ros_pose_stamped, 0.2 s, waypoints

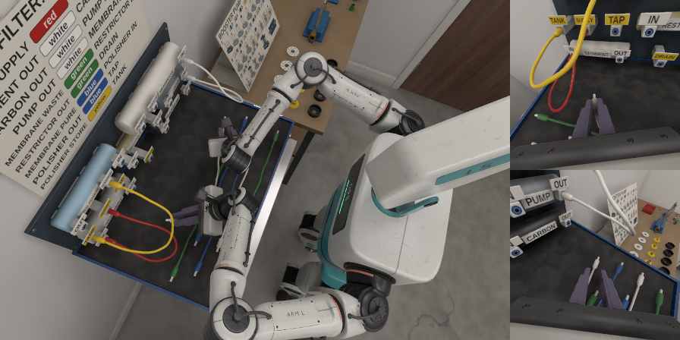R 534 -145 47, 36 -61 -71, -86 -51 0, 24. L 550 182 48, 65 27 -71, 38 -92 0, 12. Base. Camera 343 349 1030, 5 -38 -92, -93 -36 10
right_pose: {position: {x: 0.5339, y: -0.1453, z: 0.0471}, orientation: {x: 0.803, y: -0.457, z: 0.333, w: 0.190}}
right_gripper: {position: 0.0239}
left_pose: {position: {x: 0.5500, y: 0.1822, z: 0.0477}, orientation: {x: -0.906, y: -0.181, z: -0.376, w: 0.073}}
left_gripper: {position: 0.0124}
base: {forward: 0.0000, left: 0.0000, turn_left: 0.000}

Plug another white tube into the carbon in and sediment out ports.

right_pose: {position: {x: 0.5459, y: -0.1648, z: 0.0411}, orientation: {x: 0.771, y: -0.509, z: 0.319, w: 0.211}}
left_pose: {position: {x: 0.5503, y: 0.1823, z: 0.0477}, orientation: {x: -0.906, y: -0.180, z: -0.376, w: 0.073}}
left_gripper: {position: 0.0004}
base: {forward: 0.0002, left: -0.0001, turn_left: 0.000}
